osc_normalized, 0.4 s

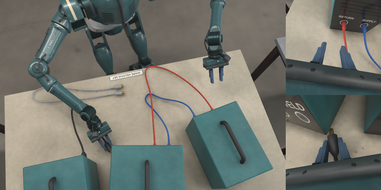R 661 -332 45, 74 8 -67, 11 -99 1, 24. L 620 293 171, 66 -13 -74, -20 -98 -1, 36. Base. Camera 938 -249 1323, -33 14 -93, 44 90 -2

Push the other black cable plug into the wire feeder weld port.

[-0.077, 0.300, 0.162, 0.003, 0.008, -0.404, 0.99, 0.000, 0.000, 0.000, 0.000, 0.000, 0.000, 0.34, 0.000, 0.000, 0.000]
